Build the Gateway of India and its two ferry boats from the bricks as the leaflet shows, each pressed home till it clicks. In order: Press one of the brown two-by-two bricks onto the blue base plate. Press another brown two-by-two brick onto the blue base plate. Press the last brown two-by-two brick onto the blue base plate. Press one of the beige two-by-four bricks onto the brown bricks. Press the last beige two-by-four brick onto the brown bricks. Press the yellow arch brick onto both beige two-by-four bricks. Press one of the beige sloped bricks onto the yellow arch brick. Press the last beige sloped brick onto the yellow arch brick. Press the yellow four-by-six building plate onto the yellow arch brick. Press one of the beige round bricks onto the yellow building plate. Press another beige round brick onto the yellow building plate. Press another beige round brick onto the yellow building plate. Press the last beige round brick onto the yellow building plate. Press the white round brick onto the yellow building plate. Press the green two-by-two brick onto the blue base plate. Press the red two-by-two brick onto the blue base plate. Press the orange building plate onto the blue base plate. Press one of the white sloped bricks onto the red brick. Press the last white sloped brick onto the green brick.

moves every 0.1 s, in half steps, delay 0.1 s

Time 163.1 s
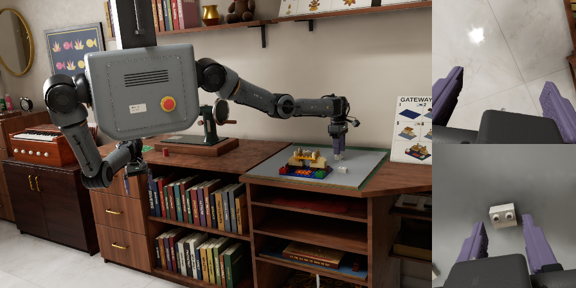C514 R625639715500600499562501579044e554568663 L396659704500600500593500536094e380607615

R500524500
R502510500
R502502500
hold
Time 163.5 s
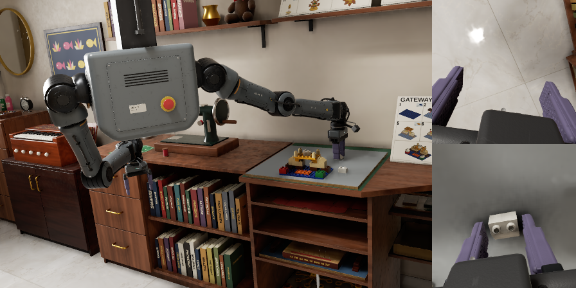C514 R625643715500600500562501579044e555566664 L396659704500600500593500536094e380607615

R498502500500500500460
R498502500500500500460
R500500500500500500460
hold
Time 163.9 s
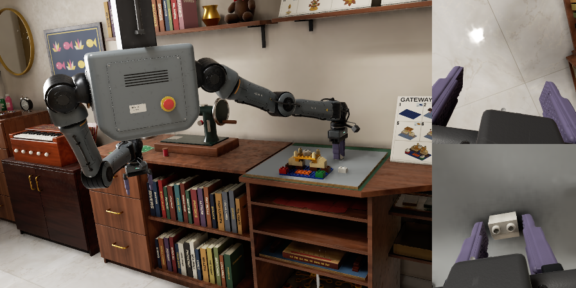C514 R625643715500600500562501579044e555567664 L396659704500600500593500536094e380607615

hold
R500500500500500500468
hold
hold
hold
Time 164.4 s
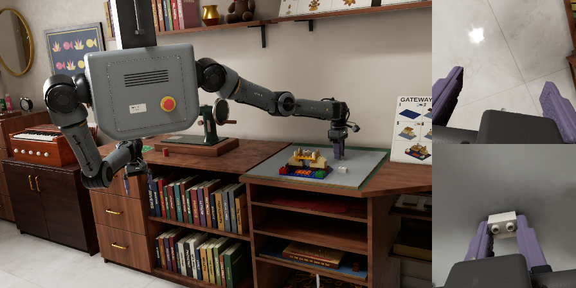C514 R625643715500600500562500579030e555567664 L396659704500600500593500536094e380607615

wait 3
R500498500 L500498500
R500488500e498490500 L500488500e500486500
R500474500e498474500 L500472500e500468500
R500458500e499464498 L500458500e500460500
R500450500e499466496 L500452500e500460500
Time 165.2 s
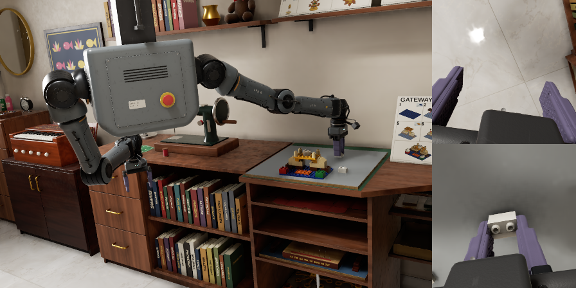C514 R625637715500600500562500579030e554562664 L396653704500600500593500536094e380601615

R500452500e499464498 L500452500e500460500
R500460500e500462498 L500458500e500460500
R500464500e500462498 L500464500e500460500
R500462500e500462498 L500462500e500460500
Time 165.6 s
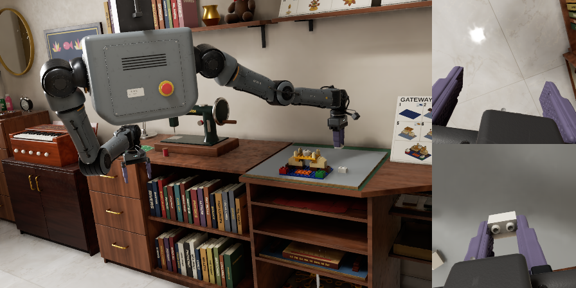C514 R625627715500600500562500579030e554554664 L396643704500600500593500536094e380593615

R500462500e500460498 L500464500e500460500
R500462500e500460498 L500462500e500460500
R500462500e500460498 L500462500e500460500
R500466500e500460500 L500466500e500460500
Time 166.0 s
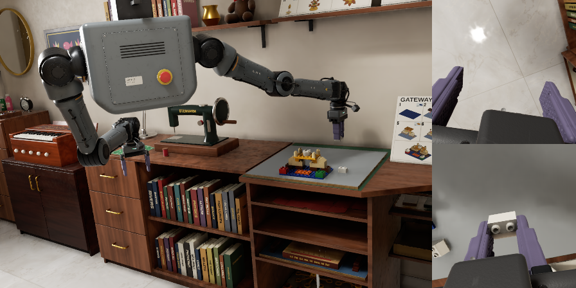C514 R625618715500600500562500579030e554545664 L396634704500600500593500536094e380584615

R500478500e502460500 L500478500e498464500
Re502478500 Le498482500
R500498500
hold
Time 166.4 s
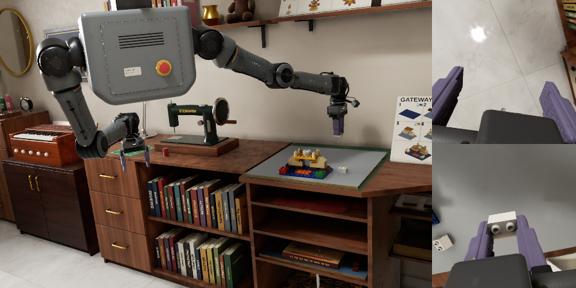C514 R625616715500600500562501579030e554539664 L396632704500600500593500536094e380579615

hold
hold
R476500490e481546477 L500498500
R448502477500498500500e455590464
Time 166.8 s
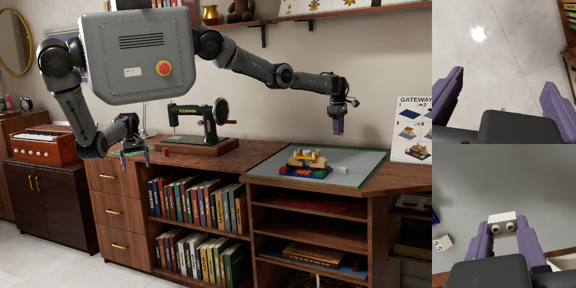C514 R623615714500600500562500579030e553544662 L396631705500600500593500536094e380579615

R425508461500498500500
R415506454500498500500
R409504451500496502500
R407504450
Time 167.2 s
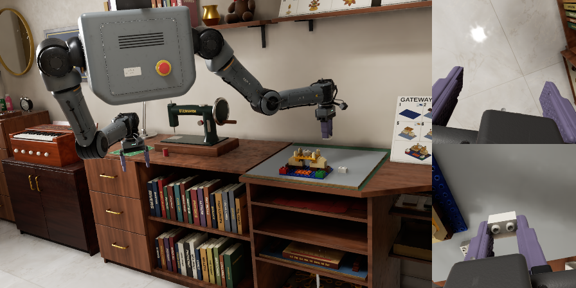C514 R605616705501600501560499580030e534566657 L396631704500600500593500536094e380579615

R405504451498498501500
R403506451498496501500
R403506451500496502500
R405504451500496502500
